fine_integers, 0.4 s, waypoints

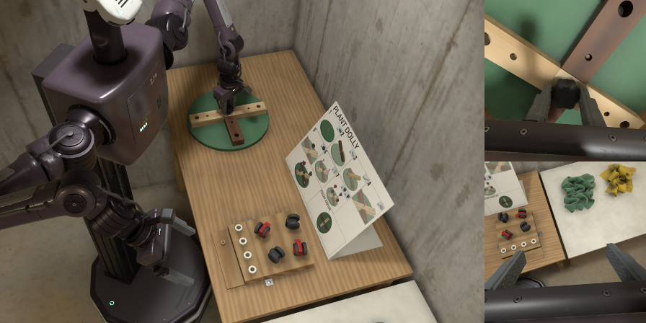R 390 -312 445, 60 24 -76, 40 -91 3, 110. L 160 470 70, 0 0 -100, -39 -92 0, 35. Base. Camera 650 -731 1393, -20 58 -79, 93 37 3
39035,-31234,44487,-27783,-6045,-10366,11000,16042,46954,6965,-30777,6223,-26,3547,0,0,0

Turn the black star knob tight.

39031,-31212,44494,-27779,-6046,-10377,11000,16018,47004,7006,-30774,6262,31,5144,8,-3,-2
